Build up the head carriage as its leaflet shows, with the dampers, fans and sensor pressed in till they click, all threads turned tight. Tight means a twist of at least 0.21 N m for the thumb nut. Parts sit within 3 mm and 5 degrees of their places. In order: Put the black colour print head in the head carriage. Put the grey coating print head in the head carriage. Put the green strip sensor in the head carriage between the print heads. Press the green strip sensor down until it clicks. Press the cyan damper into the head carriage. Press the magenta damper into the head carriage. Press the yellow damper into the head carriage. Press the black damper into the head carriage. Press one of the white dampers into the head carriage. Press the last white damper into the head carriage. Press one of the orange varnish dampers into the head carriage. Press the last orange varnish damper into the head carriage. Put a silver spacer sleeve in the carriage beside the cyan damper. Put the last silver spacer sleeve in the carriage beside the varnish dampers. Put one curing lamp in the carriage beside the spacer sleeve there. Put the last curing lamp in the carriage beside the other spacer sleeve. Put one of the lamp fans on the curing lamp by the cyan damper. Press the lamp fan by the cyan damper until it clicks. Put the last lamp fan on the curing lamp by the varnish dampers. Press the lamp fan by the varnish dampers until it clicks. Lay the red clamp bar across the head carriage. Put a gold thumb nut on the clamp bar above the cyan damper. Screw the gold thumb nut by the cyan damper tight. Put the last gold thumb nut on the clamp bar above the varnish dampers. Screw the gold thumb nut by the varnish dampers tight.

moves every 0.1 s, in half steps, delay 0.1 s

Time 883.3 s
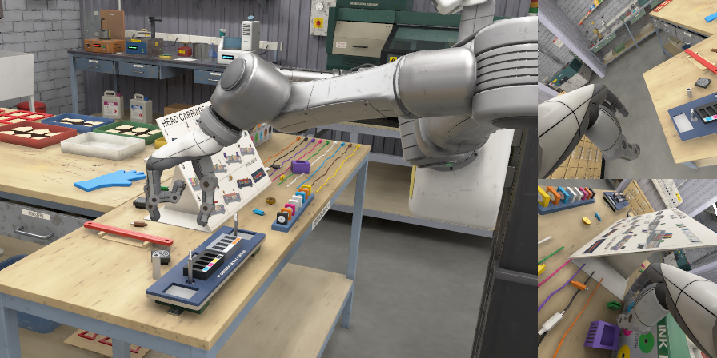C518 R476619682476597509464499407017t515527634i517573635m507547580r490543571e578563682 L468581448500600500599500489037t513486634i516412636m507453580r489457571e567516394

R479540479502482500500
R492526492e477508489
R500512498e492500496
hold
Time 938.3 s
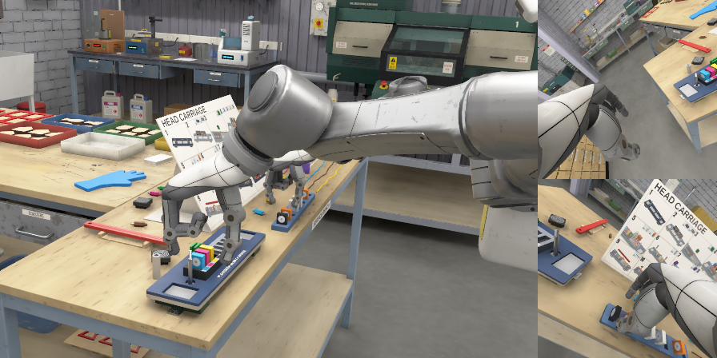C518 R513621572500600500408500539026t514522634i516580635m507547580r489543571e599562627 L480581418500600500597500476037t513486634i516412636m507453580r489457571e571517351

R502504500
hold
hold
R504510500t500504500i500497500
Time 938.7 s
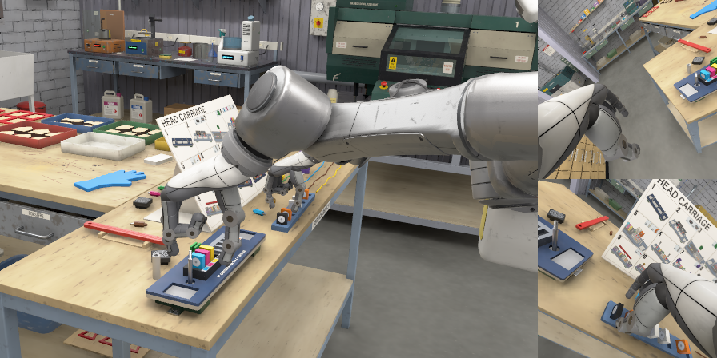C518 R513622572500600500408500539026t514522634i516580635m507547580r489543571e599562627 L480581417500600500597500476037t513486634i516412636m507453580r489457571e571517351

R504520500498502500500t501505500i500496500
R502524502t501505500
R502518502t501504500i500496500
R502510500t501504500i500496500
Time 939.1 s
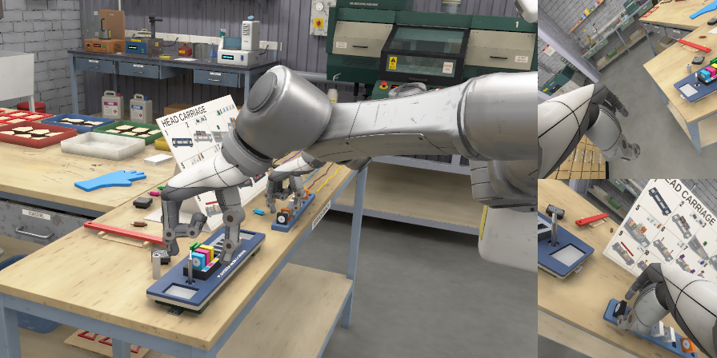C518 R513627573500600500408500540019t515527634i516576635m507547580r489543571e599565627 L480581418500600500597500476037t513486634i516412636m507453580r489457571e571517351

Rt501504500i500496500
Rt501504500i500496500
Rt501504500i500496500
Rt501504500i500496500
